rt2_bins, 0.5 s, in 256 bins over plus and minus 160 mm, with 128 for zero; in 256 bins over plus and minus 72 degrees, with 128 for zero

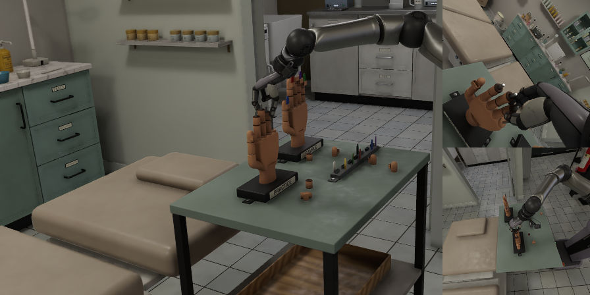R 601 -34 1070, -1 0 -100, 99 13 -1, 11, tips 12 28 104, 20 52 105, 5 51 105, -8 36 47. Base. Camera -180 1204 1468, 57 -76 -31, -81 -58 -8

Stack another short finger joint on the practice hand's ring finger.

0 127 128 140 128 128 128 190 127 117 130 129 136 129 128 137 130 128 128 128 128 128 128
